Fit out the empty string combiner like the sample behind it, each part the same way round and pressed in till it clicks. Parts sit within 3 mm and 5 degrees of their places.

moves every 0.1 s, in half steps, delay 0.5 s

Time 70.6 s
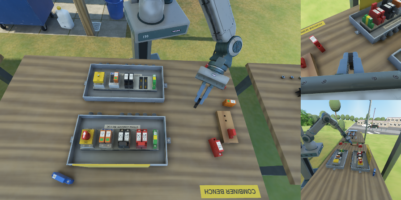C562 R549627317456560433417501556010e522533396

R384496541500548500500
R384496543500548500500
R386500543502548500500e458500500
R388502543502548500500e456502496
R399506538500542500500e462506494
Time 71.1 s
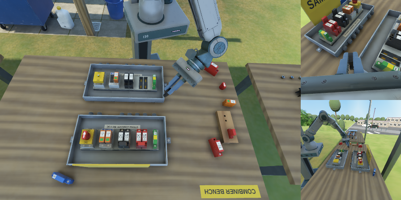C562 R519625327432560459449501586010e515529399

R417510531500536502500
R445514522500524502500
R467514513500516500500
R486508507
hold
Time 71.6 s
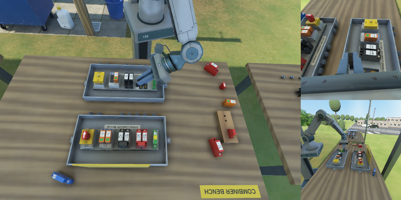C562 R490625338421561490487500599010e505528400

hold
hold
R500500502
R500504504
R500506506
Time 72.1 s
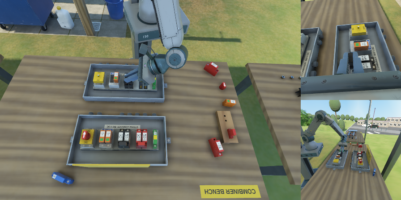C562 R482627342420560500500500600010e502530398

R500510506
R500510504
R500512500
R500512500
R500514500
R500514500
R500512500
